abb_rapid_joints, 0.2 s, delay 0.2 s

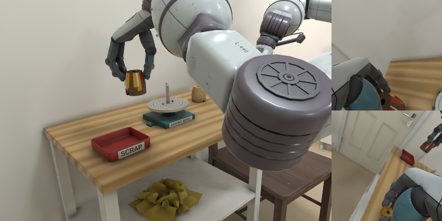R joints 139 48 -103 137 74 -48 32, 525 9 63, 1 1 -100, 43 90 1, 19, tips 22 39 153, 30 79 154, 6 78 154. L joints 110 56 -51 109 55 -98 56, 785 334 194, 0 0 -100, -95 -30 0, 42, tips 22 -26 153, 30 -88 154, 5 -89 155. Torso joints 273. Camera 335 946 347, 47 -81 -34, -87 -49 -5
T_ROB_R: MoveAbsJ [138.7,47.7,-102.6,136.9,73.8,-48.1,32.2], vmax, fine, tool0;
T_ROB_R: g_MoveTo 19.2;
T_ROB_R: Set_thumb [22.2,38.7,152.7];
T_ROB_R: Set_index [29.7,78.7,154.2];
T_ROB_R: Set_middle [6.0,77.9,153.9];
T_ROB_L: MoveAbsJ [110.0,56.5,-51.2,108.8,55.4,-98.3,56.0], vmax, fine, tool0;
T_ROB_L: g_MoveTo 41.6;
T_ROB_L: Set_thumb [21.6,-26.3,152.9];
T_ROB_L: Set_index [29.9,-87.7,154.4];
T_ROB_L: Set_middle [5.5,-89.0,154.5];
Set_torso [273.0];

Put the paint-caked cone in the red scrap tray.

T_ROB_R: MoveAbsJ [138.9,47.7,-102.5,136.9,74.0,-48.2,32.1], vmax, fine, tool0;
T_ROB_R: g_MoveTo 4.4;
T_ROB_R: Set_thumb [23.6,51.9,149.2];
T_ROB_R: Set_index [29.4,69.3,151.4];
T_ROB_R: Set_middle [6.4,74.8,152.8];
T_ROB_L: MoveAbsJ [104.6,62.3,-50.3,106.3,54.0,-92.0,54.7], vmax, fine, tool0;
T_ROB_L: g_MoveTo 26.6;
T_ROB_L: Set_thumb [22.5,-42.2,149.9];
T_ROB_L: Set_index [29.9,-77.2,152.4];
T_ROB_L: Set_middle [6.5,-83.8,153.1];
Set_torso [272.0];
